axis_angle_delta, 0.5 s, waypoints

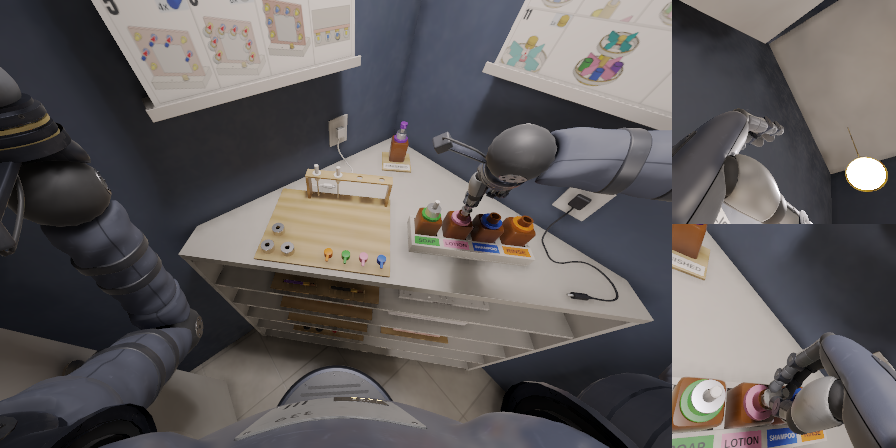R 469 -320 1019, 0 -5 -100, 79 -61 3, 2, tips 15 38 124, 24 54 125, 6 55 125, -10 43 56, -22 42 51. L 344 219 1436, 32 -63 70, 20 -68 -71, 96, tips 15 12 123, 21 -106 124, 4 -106 125, -13 -107 122, -28 -104 102. Camera 126 -3 1393, 62 -3 -78, -4 -100 0

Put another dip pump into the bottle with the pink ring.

right position: 0.1 0.1 -1.1; rotation: 0.40 -0.82 -0.41 0.1; gripper: 0.0; thumb: 0.0 0.4 -0.1; index: 0.0 -0.2 -0.1; middle: 0.0 -0.3 -0.1; ring: 0.0 0.0 0.0; little: 0.1 0.0 0.0
left position: 0.0 0.0 0.0
